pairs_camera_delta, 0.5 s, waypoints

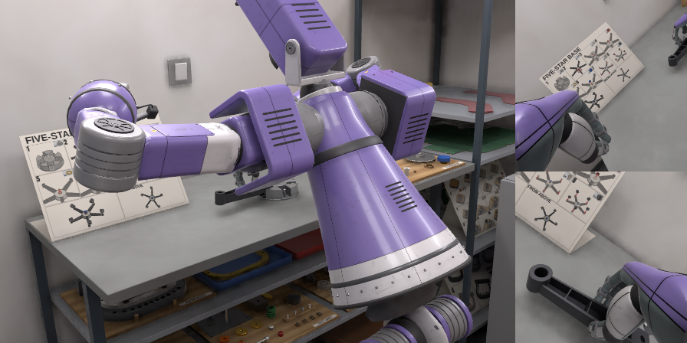R -31 46 1667, -2 97 25, -69 -19 70, 24, tips 15 28 124, 24 67 125, 6 68 125, -10 43 56. L -308 17 1229, 4 96 29, 41 25 -88, 0, tips 14 -42 123, 21 -50 125, 4 -50 125, -13 -51 122. Base. Camera 582, -4 -96 -29

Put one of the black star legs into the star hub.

R: position x=+0 y=+13 z=+4 rotation rx=+0.9 ry=+0.3 rz=-1.0 grip=-15 thumb thumb_x=+3 thumb_y=+29 thumb_z=-11 index index_x=-3 index_y=-15 index_z=-5 middle middle_x=+0 middle_y=-15 middle_z=-6 ring ring_x=+0 ring_y=+0 ring_z=+0 | L: position x=+0 y=+0 z=+0 thumb thumb_x=+1 thumb_y=-2 thumb_z=+0 index index_x=+0 index_y=+2 index_z=-1 middle middle_x=+0 middle_y=+1 middle_z=-1 ring ring_x=+0 ring_y=+0 ring_z=+0 | base forward=+0 left=+0 turn_left=+0.0
